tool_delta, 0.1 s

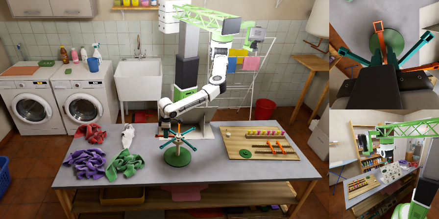R 13 882 1018, 0 100 0, 8 0 100, 18. Base. Camera 1074, 0 56 83, 100 0 0

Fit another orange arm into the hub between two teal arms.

R500500499500500500506 B500500500
